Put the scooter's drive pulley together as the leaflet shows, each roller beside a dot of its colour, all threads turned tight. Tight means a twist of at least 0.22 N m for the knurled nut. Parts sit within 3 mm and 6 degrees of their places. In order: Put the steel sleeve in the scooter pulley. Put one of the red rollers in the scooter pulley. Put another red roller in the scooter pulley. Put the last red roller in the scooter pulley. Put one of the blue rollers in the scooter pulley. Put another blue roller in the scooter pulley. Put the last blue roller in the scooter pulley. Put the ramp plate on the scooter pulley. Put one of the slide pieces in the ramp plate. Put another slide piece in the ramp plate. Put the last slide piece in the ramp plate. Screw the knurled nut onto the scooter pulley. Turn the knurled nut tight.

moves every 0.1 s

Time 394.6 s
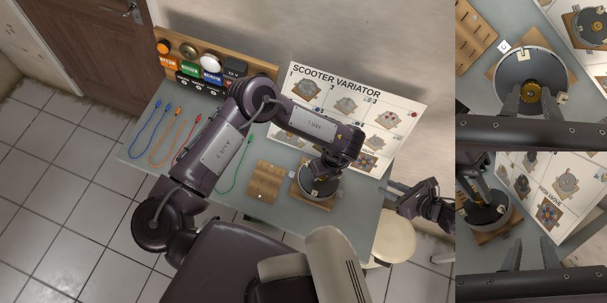C565 R618745332457566562582500557029e638661222 L572753344500600500594500533032e509641344

L499499499500554500500e503505499
L499499499500554500500e501504500
L499499499500554500500e503501498
L500499499500554500500e503501498
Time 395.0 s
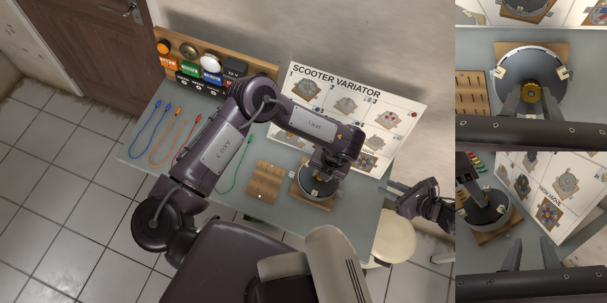C565 R618745332457566562582500557029e638661222 L572753344500600500583500444032e509641344

L500499499500554500500e502502499
L500499499500554500500e503501498
L500499499500554500500e503501498
L500499499500554500500e502502499
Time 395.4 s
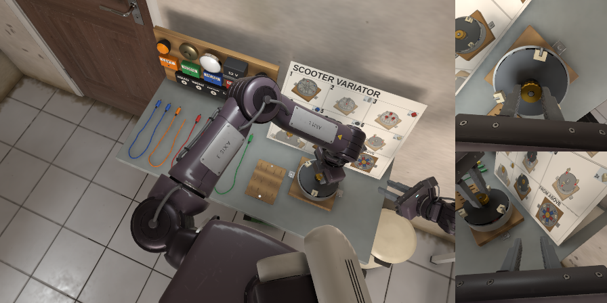C565 R617745332457566562582500557029e638661222 L572753344499600500515500401032e509641344

L500499499500554499500e501503500
L500499499500554499500e501503500
L500499499500554500500e502502499
L500499499500554500500e503501498
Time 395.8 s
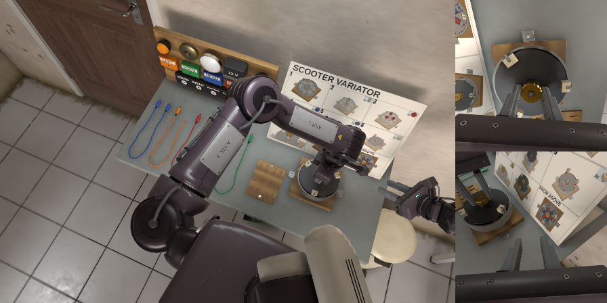C565 R617745332457566562582500557029e638661222 L572753344500600501437500422032e509641344

L500499499500554500500e503501498
L500499499499554500500
L500499499499554500500
L500499499500542500500
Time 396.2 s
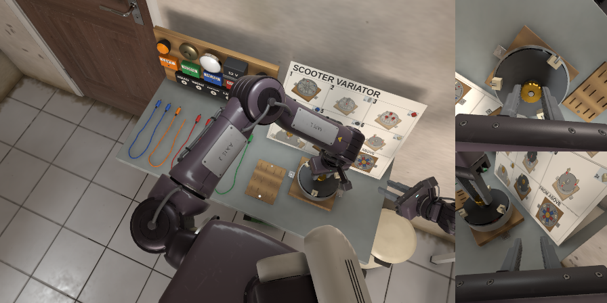C565 R617745332457566562582500557029e638661222 L572753344500600500400500491032e511637342

L500499499500520500500
hold
hold
L500499499500499500511
hold
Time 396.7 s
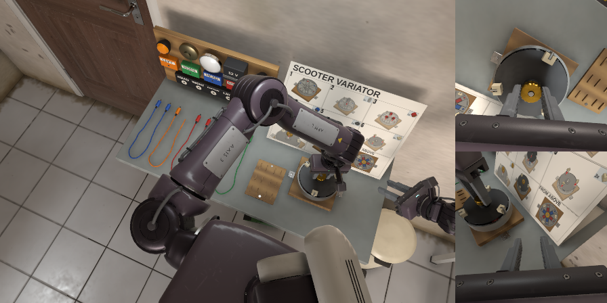C565 R617745332457566562582500557029e638661222 L572753344500600500400500501032e512636341

hold
hold
L498500499500496500500
L497500500500477500500
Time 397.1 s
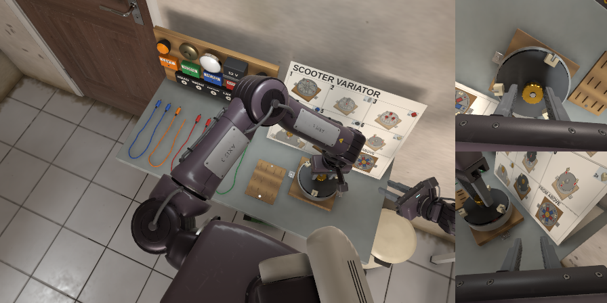C565 R618745332457566562582500557029e638661222 L572753343500600500400500494043e512636341

L497499500500456500500
L498499500500447500500
L498499500500446500500
L499499500500446500500
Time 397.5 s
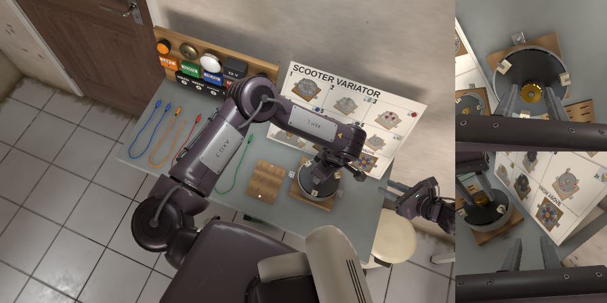C565 R618745332457566562582500557029e638661222 L572753343500600500435500424043e508643345

L499500499500447500500
L498500499501446500500
L498499499501446500500
L498499500500446499500
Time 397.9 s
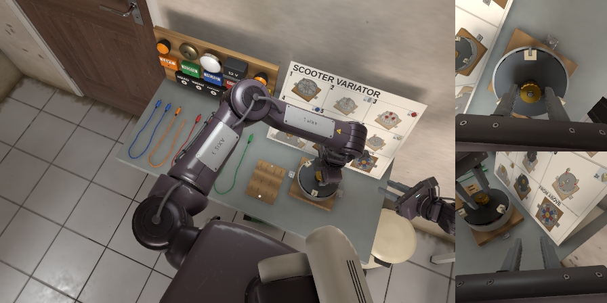C565 R618745332457566562582500557029e638661222 L572753343500600500511500401043e505650348

L499500500500446499500
L498500500500446500500
L499499499500446500500e501507499
L499499499500447500500
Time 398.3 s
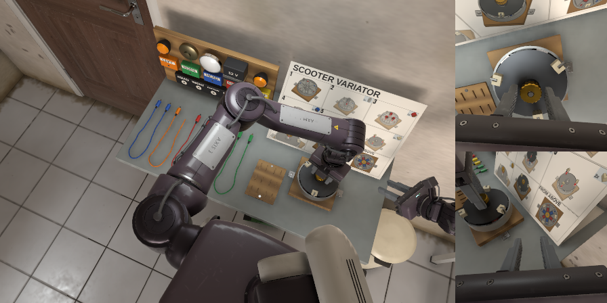C565 R618745332457566562582500557029e638661222 L572753344500600500581500441043e503656349

L499499499500447500500e504501499
L498500499500446500500e502498498
L498498500500446500500e503499499
L498499500500446500500e504501499
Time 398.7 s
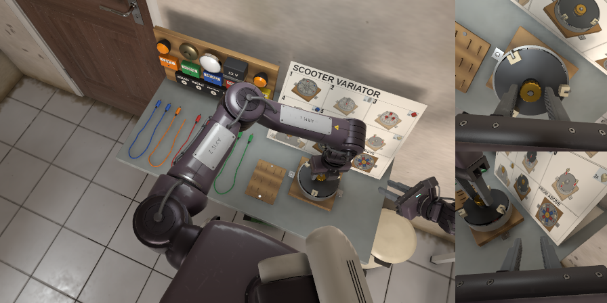C565 R618745332457565562582500557029e638661222 L572753343500600500600500509043e503656349

L498500500500446500500e503504499
L499499500500446500500e504502499
L499499500500446500500e502500498
L498499499500446500500e503501499
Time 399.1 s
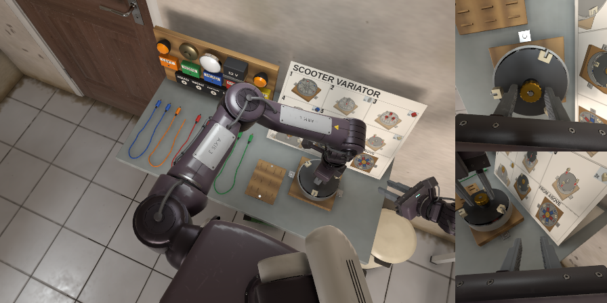C565 R618745332457566562582500557029e638662222 L572753344500600500552500585043e503656349

L498499499500446500500e504499499
L498500499500446500500e504501499
L499499500500446500500e502500498
L498499500500446500500e503502499
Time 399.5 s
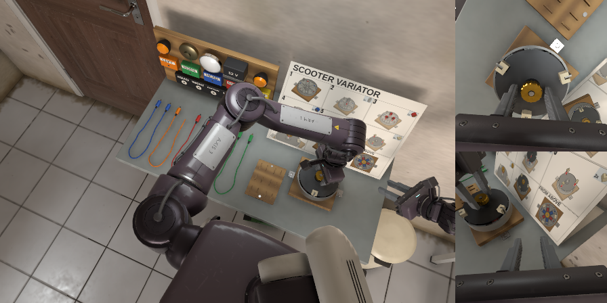C565 R618745332457566562582500557029e638661222 L572753344500600500472500596043e503656349

L498499499500446500500e502503499
L498500499500446500500
L499499499500450500500
L498500499500469500500
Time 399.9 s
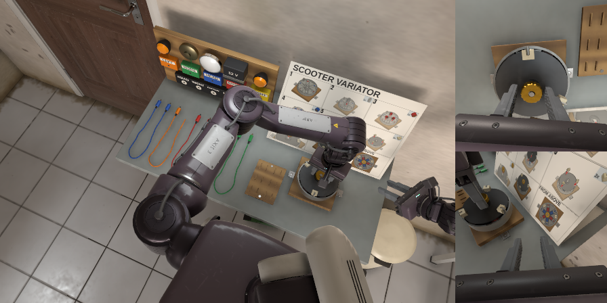C565 R618745332457566562582500557029e638661222 L572753343500600500414500551043e503659349

L499499500500489500500
L499499500
L499499499500500500481
hold
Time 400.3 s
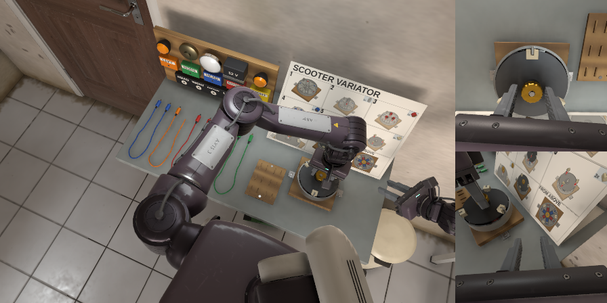C565 R618745332457566562582500557029e638661222 L572753343499600500412499547043e503660349

hold
hold
hold
hold
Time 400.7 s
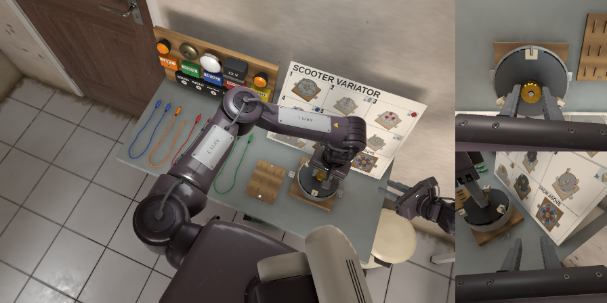C565 R617745332457566562582500557029e638661222 L572753344499600500412499547032e503660349

L499499499500504499500
L499499499500523499500e504491499
L499499499500544499500
L499499499500553499500
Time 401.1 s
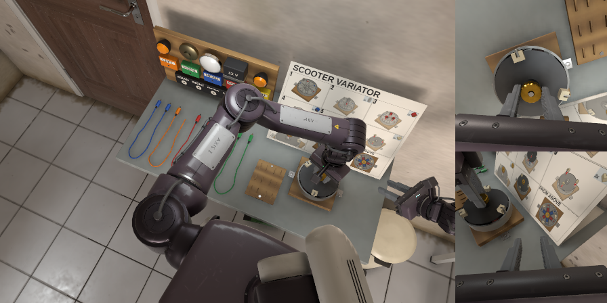C565 R618745332457566562582500557029e638661222 L572753344500600500441500581032e503657349

L499499499500554500500
L499499499500554500500e507486497
L499499499500554500500
L499499499500554500500e507484495
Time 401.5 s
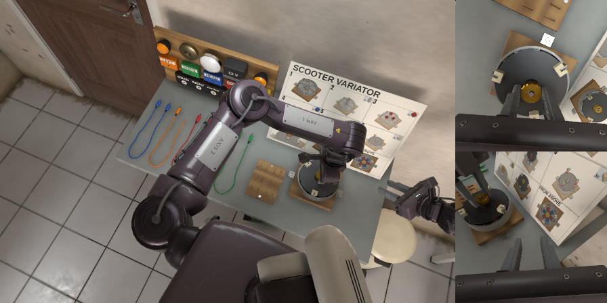C565 R618745332457566562582500557029e638661222 L572753344500600500509500600032e505651348

L499499499500554500500
L499499499500554500500
L499499499500554500500e509484492
L499499499500554500500
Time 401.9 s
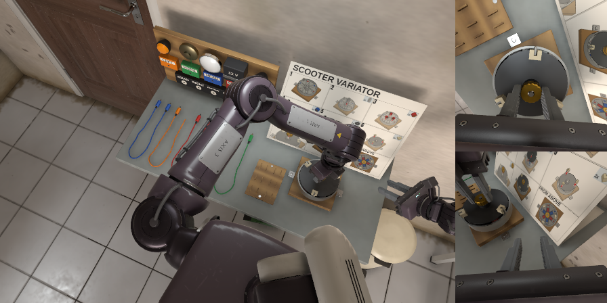C565 R618745332457566562582500557029e638661222 L572753344500600500586500552032e508643345

L499499499500554500500e507493494
L499499499500554500500e503501498
L499499499500554500500e502503499
L499499499500554500500e503501498
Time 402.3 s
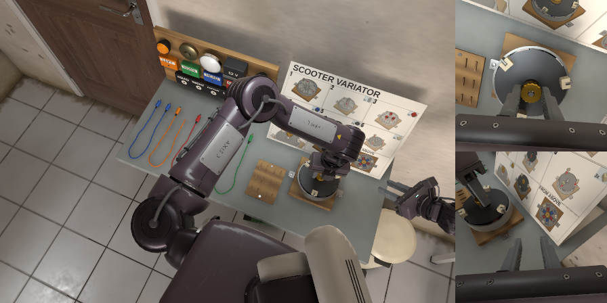C565 R618745332457566562582500557029e638662222 L572753344500600500596500472032e509641344

L499499499500553500500e505501497
L499499499500554500500e504502498
L499499499500554501500e504504498
L499499499500554501500e503505499
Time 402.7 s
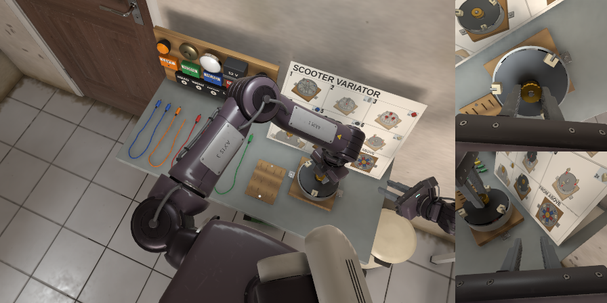C565 R617745332457566562582500557029e638661222 L572753344500600500545500410032e509641344

L500499499500554500500e502502499
L500499499500554500500e503501498
L500499499500554500500e502503499
L500499499500554500500e502502499
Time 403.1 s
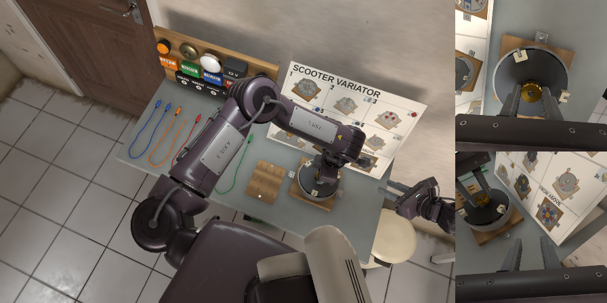C565 R617745332457566562582500557029e638661222 L572754344500600500464500407032e509641344

L500499499500554500500e503501498
L499499499500554500500e503501498
L499499499500554500500e502502499
L500499499499554500500
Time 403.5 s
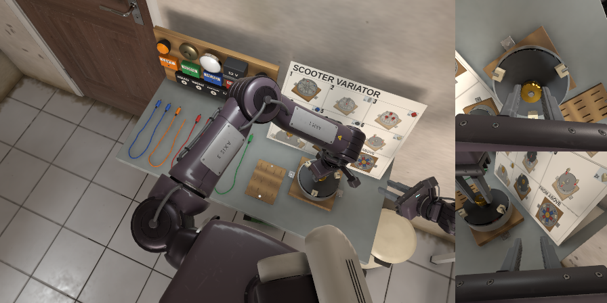C565 R618745332457566562582500557029e638661222 L572754344500600501407500463032e509641344

L500499499499550500500
L500499499500531500500
L500499499500511500500
hold
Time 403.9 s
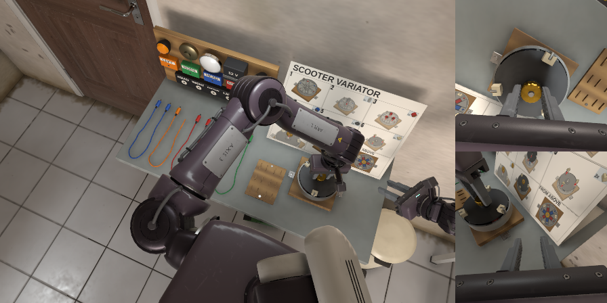C565 R618745332457566562582500557029e638661222 L572754344500600500400500501032e511637341

hold
L499499499500499500511
hold
hold
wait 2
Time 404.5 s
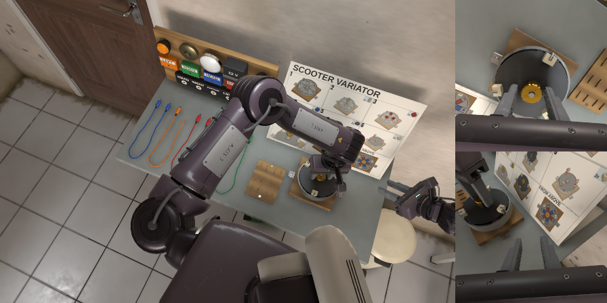C565 R618745332457566562582500557029e638661222 L572754343500600500400500501043e511637341

hold
L499499500500496500500
L498499500500477500500
L498500500500457500500
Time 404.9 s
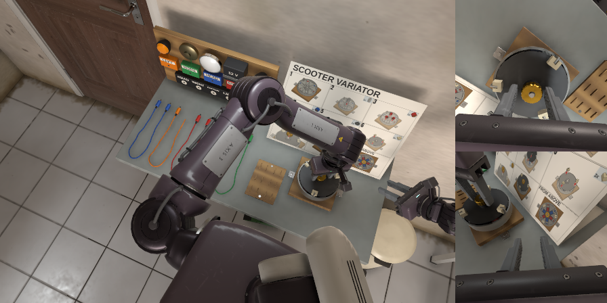C565 R618745332457566562582500557029e638661222 L572753343500600500401500486043e511638342

L498500500500449499500
L498499500500448500500
L498499500500447500500
L499500499500447500500
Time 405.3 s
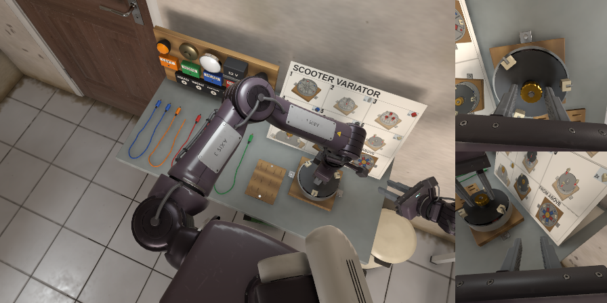C565 R618745332457566562582500557029e638661222 L572754344500600500449500414043e507646346

L499500499500447500500
L498499500501448500500
L498499500501448500500
L499500499500447500500
